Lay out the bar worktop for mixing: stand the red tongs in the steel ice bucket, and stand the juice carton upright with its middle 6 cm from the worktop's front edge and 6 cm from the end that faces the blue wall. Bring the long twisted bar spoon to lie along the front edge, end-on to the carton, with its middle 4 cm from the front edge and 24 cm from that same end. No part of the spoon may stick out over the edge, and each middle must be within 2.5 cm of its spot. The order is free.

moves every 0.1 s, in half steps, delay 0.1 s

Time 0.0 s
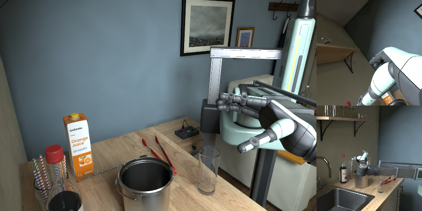C521 R531540343400503492491457590096t515488623i521606624m504606625r487607622e587557348

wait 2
Ri501500500r500489501
Ri502500500m501500500r500458494
Ri502500500m502500500r502437467
Rm502500500r503449447
Rr502477457
Rr501496479
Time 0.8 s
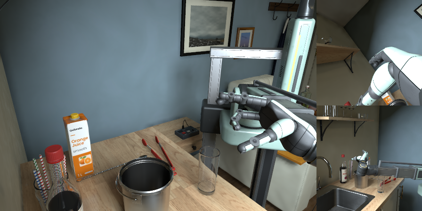C521 R531540343400503492491456590096t515488623i523605624m506606625r489543591e587557348

Rr500499493
Ri501498501r500500495
R493500504499500498500t500503501i500497501m500496500
R486502514499498496500t500508502i500494502r500501498
R468506531498496494500t500501500i500499500m500499500
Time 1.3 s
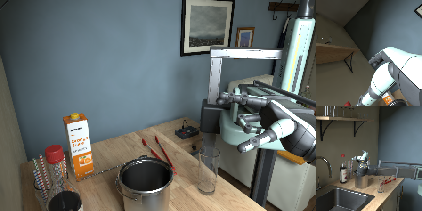C521 R531540343400503492491457590096t515488623i524604625m506606625r490540567e587557349

R451512549498496489500t500504501i500498500m500497500
R434516566496494483500t500498500i500502500m500499500
R421518579496492479500
R412520588496492479500m500501500
R410522592494492477500
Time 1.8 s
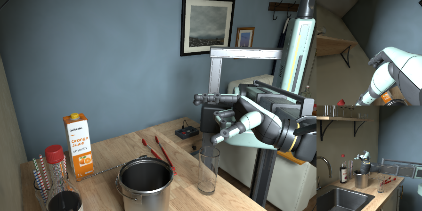C521 R519543354402513488483460590095t515491624i523601626m506602625r490540566e579555361

R410522592494492477500
R410522592494492477500
R409520590494492477500
R409520590496490479500
R409522590496490479500
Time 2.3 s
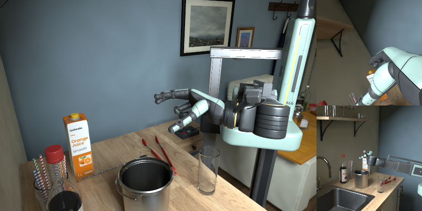C521 R499549375406529480471468590096t515491624i524603625m506602625r490540566e564552384

R410522592496492479500
R409522590494492477500
R407522591494492477500
R407520591494492477500
R407520591494492477500
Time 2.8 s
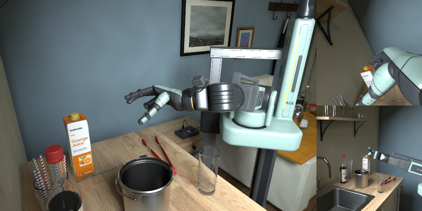C521 R479555395414543472460478589096t515491624i524603625m506603625r490540566e548549406

R409522590496492479500
R409522590496492479500
R407522591496492479500
R407520591494492477500
R413520585496492479500
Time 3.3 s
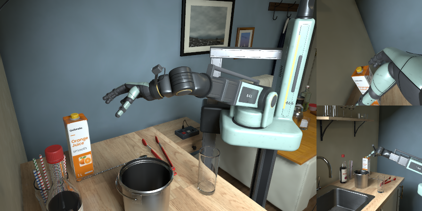C521 R458561416425556464451489586096t515491624i524603625m506603625r490540566e530546427

R421518577497492481500
R436514559497494485500
R456510542498496489500
R475504524
R489502509
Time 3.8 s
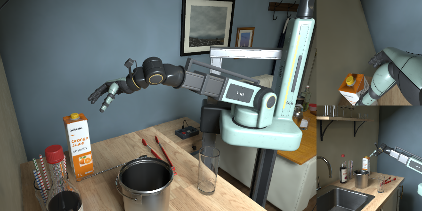C521 R442565432436564458445499584096t515491624i524603625m506603625r490540566e513543442

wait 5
R501498497
hold
hold
R501500497
R496504493
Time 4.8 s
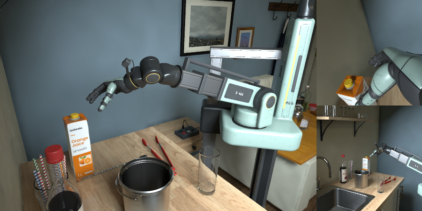C521 R441565433436565458445500584096t515491624i524603625m506603625r490540566e512543443

R488510489
R476520482
R466530477
R457540471
R451546466
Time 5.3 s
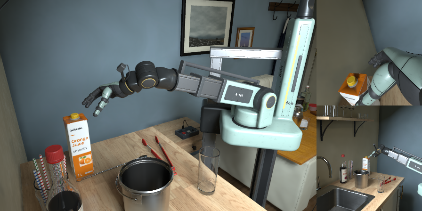C521 R436569430436565458445500584096t515491624i524603625m506603625r490540566e508546441

R453546466
R458540470
R468530478
R478520486
R490508492
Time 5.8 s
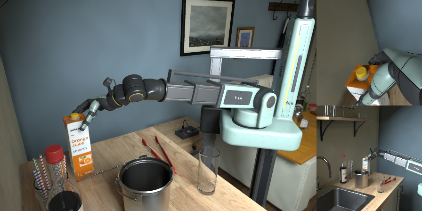C521 R426579424436565458445500584096t515491624i524603625m506603625r490540566e498553435

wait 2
Rt500503500i500497500m500498500
R499500498t500506500i500494500m500495500
Rt500506500i500494500
Rt500506500i500495500m500495500
Rt499506500i500494500m500495500
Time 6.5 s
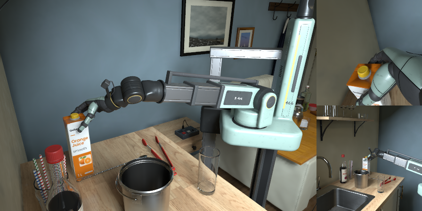C521 R426580423436565458445500584086t516497624i523597625m506598625r490540566e497554434

Rt499506500i500494500m500495500
Rt500506500i500494500m500495500
Rt500506500i500494500m500495500
Rt500505500i500494500m500495500
Rt500505500i500499500m500495500
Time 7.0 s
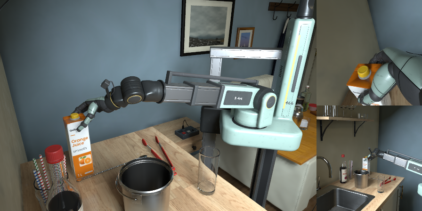C521 R425580423436565458445500584069t515505624i523588625m506591625r490540566e497554434

Rt500501500m500495500
Rm500499500
Rt500510500i500493500m500496499r500500499
Rt501521498i499488500m500491499r500500497
Rt502529496i499484499m500486498
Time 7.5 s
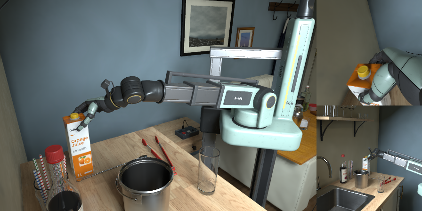C521 R425580423436565458445500584064t515508624i524588625m506588625r490540566e497554434

R502498499r500500497
Rt502528496i499483499m500485498r500500497
R502490499
R502480499r500500497
R502466499t502528495r500501497
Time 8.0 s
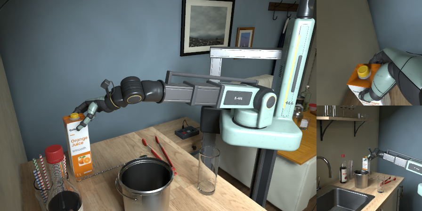C521 R425580423436565458445500584059t515511625i524585625m506586625r490540561e497554434

R502452499
R503452501t506528495r500501497
R504458499
hold
R503484501t507528495r500501499
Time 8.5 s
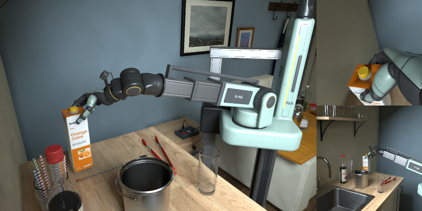C521 R425572423436565458445500584059t512511624i523585625m506585625r490542557e497548434

R503492501
hold
hold
hold
hold
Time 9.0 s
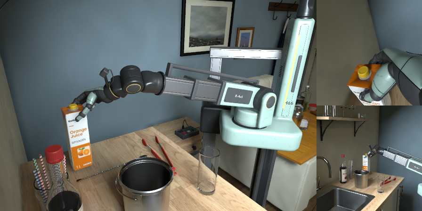C521 R425571423436565458445500584059t514511624i523585625m506585625r490542556e497547434

hold
hold
R503494501
hold
Rt507528495r500501500
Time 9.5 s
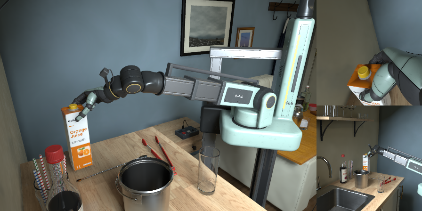C521 R425571423436565458445500584059t514511624i523585625m506585625r490542556e497547434

hold
hold
R511492509500504500500
R520490523500508500500
R533486543498516501500
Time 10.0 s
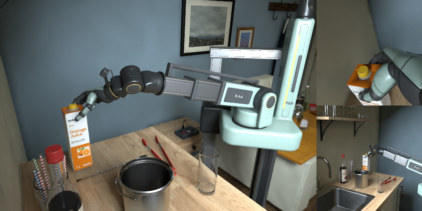C521 R426571424436565459445500584059t515510625i523585625m506585625r490543556e497547434

R545484559498524501500
R557482578498532501500
R565482589500538500500
R570482597501540502500
R572484596503542501500
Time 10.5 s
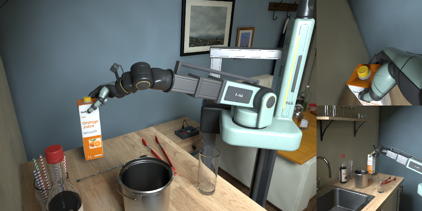C521 R435569438429564471463501593059t516510625i523585625m506585625r490543556e506545439

R573486595504542502500t504529495
R572488594506542501500
R575490594506542501500
R574494592504542499500
R577496590504542499500
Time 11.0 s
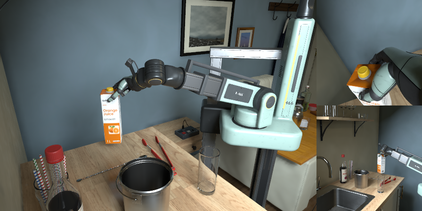C521 R451567461423564497494498600059t515510625i523585625m506585625r490543556e516545446

R579500589504542499500
R582506587503542501500
R582512582501542502500
R583520574498540501500
R579526565497536499500
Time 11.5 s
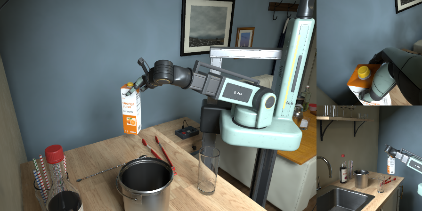C521 R469568483426563522526497597059t515510625i523585625m506585625r490543556e524548454

R568536551494528499500
R553540536494522499500
R535540520
R520532508499508498500
R508522502
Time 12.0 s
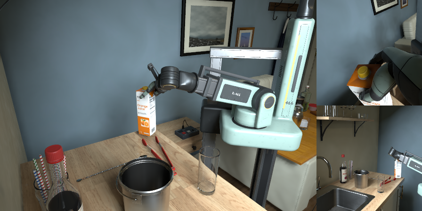C521 R483577495432564535545500589059t514511625i523585625m506585625r490543556e530554460

R503510501
hold
hold
hold
R499502498
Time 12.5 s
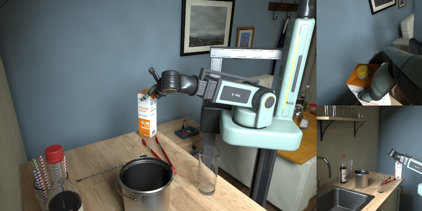C521 R484580495433565536547499588059t517510625i524585625m507585625r490543556e530556460

Rt501529495m499488498
R499506498t500522497i499489499m499491498
Rt500508500i500496500m500497500
Rt499500500i500501500m500501500
Rt499500500
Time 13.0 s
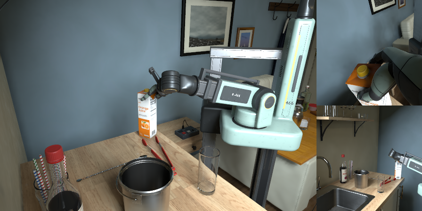C521 R484580495433564536547500588060t519509625i524585625m506585625r490543556e530557460

Rt499501500i500501500m500501500
Rt499501500i500501500m500501500
Rt499499500i500503500m500503500
Rt498494500i500507500m500507500r500499503
Rt498491499i500509500m500509500r500498506
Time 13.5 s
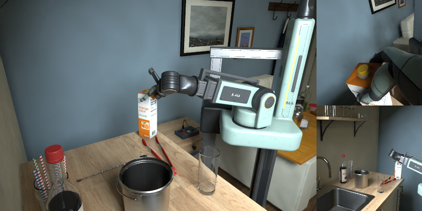C521 R484581495433565536547500588066t518506625i524588625m506587625r490543556e530557460

Rt497488499i500510500m500510500r500497507
Rt497488499i499505501m500509500r500498506
R499498498t498491499i499504500m500505500r500499504
hold
Rt500501500i500500499r500500502
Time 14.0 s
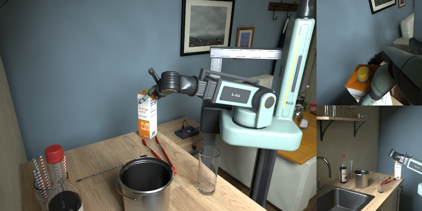C521 R484581495433565536547500588096t514487623i524600626m506600625r490540564e530557460

Rt500503501r500500501
Rt501505502
R502498499t501505502
R507492496t501506502
R516484492t501505501
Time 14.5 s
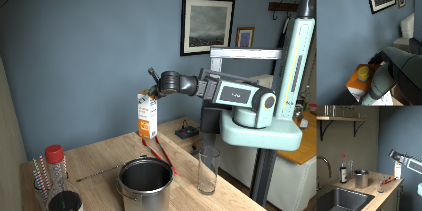C521 R484581495433565536547500588095t514490624i524600625m507600625r490540566e530557460

R529468483t501504501
R542454477t501503500
R550446471
R552448473t501501500
R540458478
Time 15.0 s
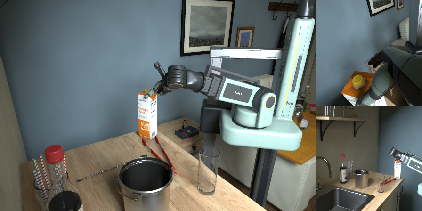C521 R491573491433565536547500589090t515495625i524600625m507600625r490540566e536551458

R528470484t500498500
R513484491
hold
hold
hold
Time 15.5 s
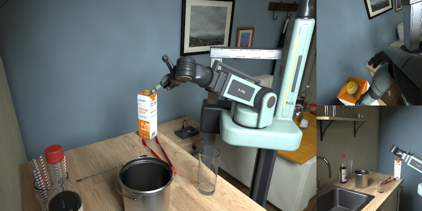C521 R498567488433565536547500588091t515494625i524600625m507600625r490540566e541547456

hold
hold
R498498497
hold
hold
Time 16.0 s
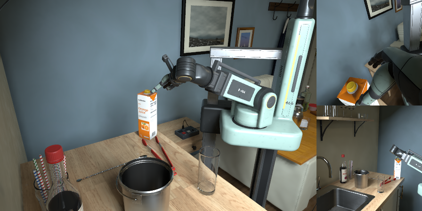C521 R497567488433565536547500588091t515494625i524600625m507600625r490540566e541547455

hold
hold
Rt500499500i500501500r500500501
Rt500497499i499503500m499502500r500498513
Rt500496499i498504500m498504500r499510539
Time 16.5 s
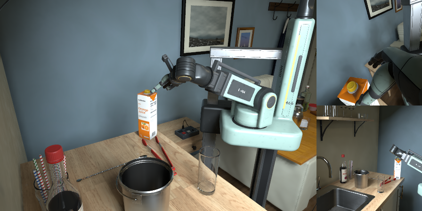C521 R497567488433565536547500588092t515493625i524600625m506600625r490540567e541547455

Rt500495499i498504500m498505500r497547553
Ri498503499m498504500r498565540
Rr499548517
Rr500523500
Rr500511498
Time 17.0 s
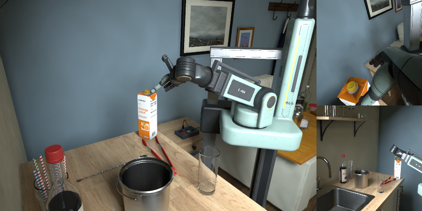C521 R497567488433565536547500588096t515488623i521604625m504606625r488598623e541547455

hold
hold
hold
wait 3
R491490497505496504500t500507502i500498501m500498500r500498500
R482480495510492508500t500511502i500495501m500495500r500494500
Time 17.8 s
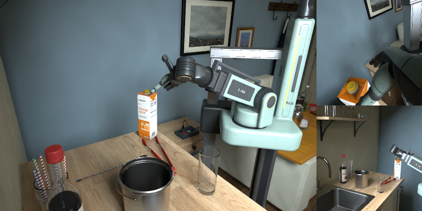C521 R497567488433565536547500588096t515488623i521604625m504606625r487607621e541547455

R472468490519486511500t500513501i500492500m500492500r500491500
R465458487524482515500t500512500i500490500m500490500r500490500
R461448481530478516500t499510500i500490500m500489500r500490500
R459444479531478518500t499504500i500490500m500489500r500489500
R461442473534476518500t500504500i500496500m500494500r500495500
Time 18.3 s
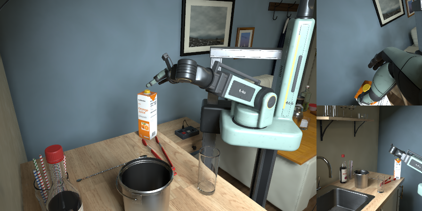C521 R490558486422552536536488593070t515506625i521590626m504593625r488593622e541547453

R464442471534478518500t500503500i500497500m500495500r500495500
R468440466536478517500t500502500i501500500m500499500r500496500
R470440462536478514500t500510500i500494500m500497500
R472440458537478516500t500501500i500498500
R474440457537478516500t501507500i500496500m500496500
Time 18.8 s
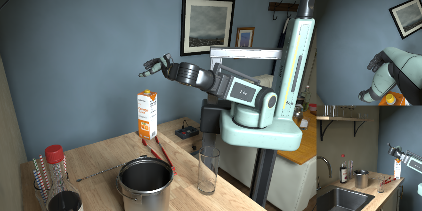C521 R481544479411532533522466592057t515512625i521583626m504586625r488585622e541549450

R476440453537478516500t500496500i500502500m500499500
R478442452536478514500
R481444450538480513500
R485446450538480513500
R486448447538480513500
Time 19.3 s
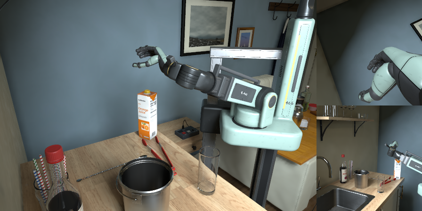C521 R476530468404513524513443581059t515510625i521585626m504584625r488585622e542550448

R488450446538480513500
R488452446539480512500
R489456447539482512500
R490460449539482512500
R490464449539482512500
